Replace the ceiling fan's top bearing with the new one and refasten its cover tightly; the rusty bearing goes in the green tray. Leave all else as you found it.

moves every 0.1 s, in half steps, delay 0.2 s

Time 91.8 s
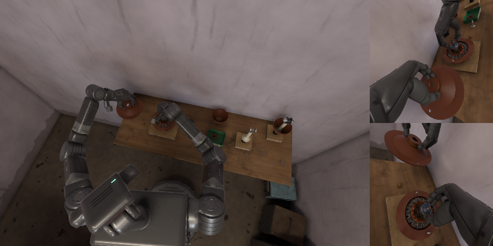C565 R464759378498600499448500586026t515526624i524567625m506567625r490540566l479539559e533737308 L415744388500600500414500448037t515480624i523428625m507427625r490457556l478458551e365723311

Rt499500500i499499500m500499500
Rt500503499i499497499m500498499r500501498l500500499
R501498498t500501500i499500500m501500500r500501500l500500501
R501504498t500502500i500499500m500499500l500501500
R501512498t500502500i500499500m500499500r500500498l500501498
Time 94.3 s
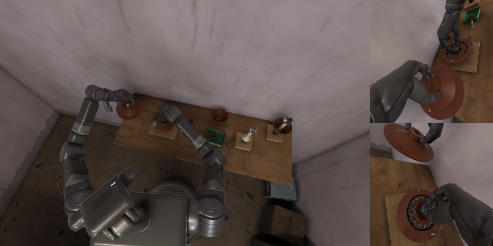C565 R464765378496600502448496585014t515532624i523560625m506561624r490540566l478539560e533739305 L415744387500600501414501448037t515480624i524428625m507427625r490457556l478458551e365723311

Ri501509502m500506503
R507544496
R505538497i501509503
R505528497i502509503m500506504
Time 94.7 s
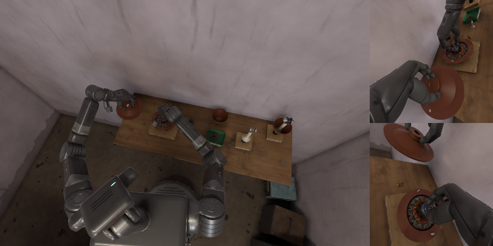C565 R464765378496600502448496585014t515532624i523560625m506561624r490540566l478539560e533739305 L415744387500600501414501448037t516480624i524428625m507427625r490457556l478458551e365723311

R505516497t499498501i502510503
R505498497t499491501i502516502m500513503
R502480500t500484500i501523500m500520502
R500466500t500489499i499510498m500522501
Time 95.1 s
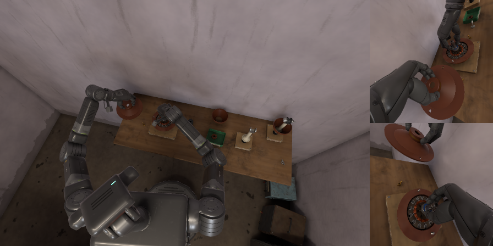C565 R464764378497600501448498585017t515531625i524564626m506562625r490540566l478539560e533739305 L415744388500600501414501448037t516480624i524428625m507427625r490457556l478458551e365723311

R500460498t501495499i499499498m500508499
R501454494i499494499m500496498 L508494492
R503444495t500501500m500493499 L519496491
R515440492502500501500m500495499 L537496489
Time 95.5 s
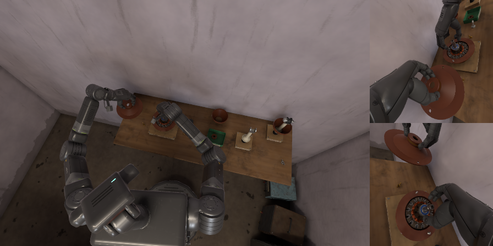C565 R464759378498600499448500586046t515519624i524577625m506581626r490540566l478539560e532737307 L415744388500600500414500448037t516480624i524428625m507427625r490457556l478458551e365723311

R539456484507500503500 L556498487
R567474472512500505500m500499500 L578498483
R591494460516500508500 L596498479
R602506455519500510500 L607496477
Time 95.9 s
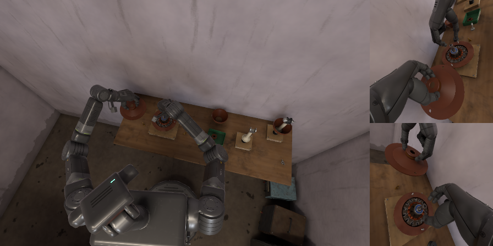C565 R468750377497600502448497586040t515519624i524574625m506575625r490540566l478539560e535734309 L422744386500600500414500448037t516480624i524428625m507427625r490457556l478458551e366724312

R608512454519500510500 L611496474
R597510459518500508500 L611496476
R586508463516500507500 L609498476
R567506470514500505500 L604496478
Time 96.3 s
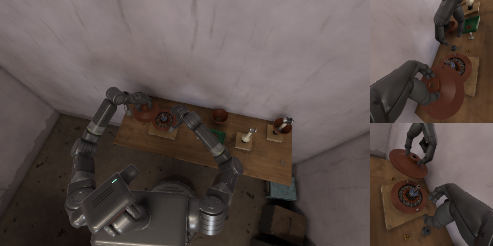C565 R487751369490599514449483585040t515519624i523574625m506575625r490540566l478539560e552741295 L442744382500600500414500448037t516480624i524428625m507427625r490457556l478458551e375726315

R546504479509500504500 L590498479
R526502488 L566500484
R511500493 L541510490
R501498498500500500500 L518512496
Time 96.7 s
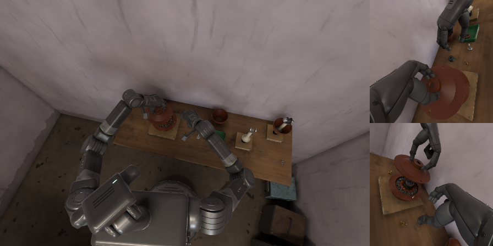C565 R499752365487597522450474583040t515519624i523574625m506575625r490540566l478539560e565742282 L461745378500600500414500449037t516480624i524428625m507427625r490457556l478458551e386727319

hold
hold
hold
hold
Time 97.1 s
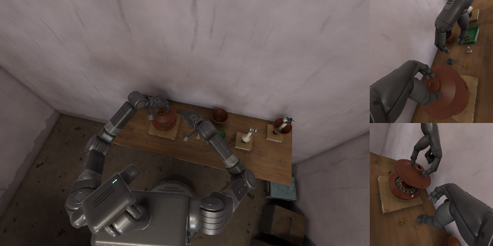C565 R500752365487597522450474583040t515519624i523574625m506575625r490540566l478539560e566742280 L464747378500600500414500448037t516480624i524428625m507427625r490457556l478458551e390728319

Lt501477495
hold
R498498499
hold
hold
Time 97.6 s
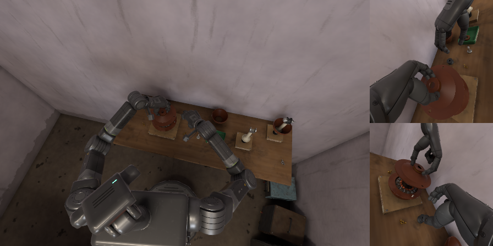C565 R499752365487597522450474583040t515519624i523574625m506575625r490540566l478539560e566742281 L464747378500600500414500448037t516480625i524429625m507427625r490457556l478458551e390728319

R497498497
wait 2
R500498498 L500508498498502500500
L498522499
L500534498496504499500
L498534499
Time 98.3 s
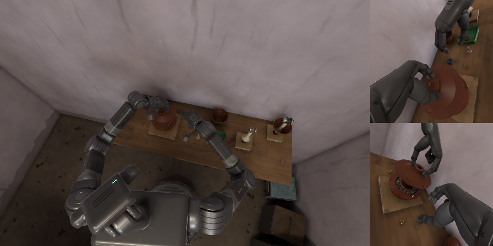C565 R499752364487597522450474583040t515519624i523574625m506575625r490540566l478539560e566742281 L464747378500600500414500449037t516480625i524429625m507427625r490457556l478458551e390728319

L498532499
L500530498
L500528498
L500528498
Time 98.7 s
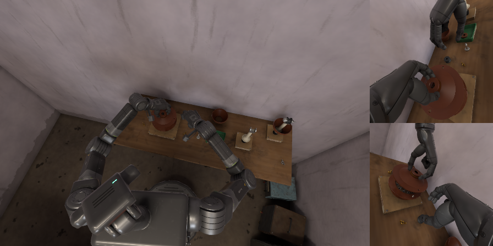C565 R499752365487597522450474583040t515519624i523574625m506575625r490540566l478539560e566742281 L464754378500600498413499450037t515480625i524429625m507427625r490457556l478458551e390731318

L498526499
L500524498
L499520496
L499516496
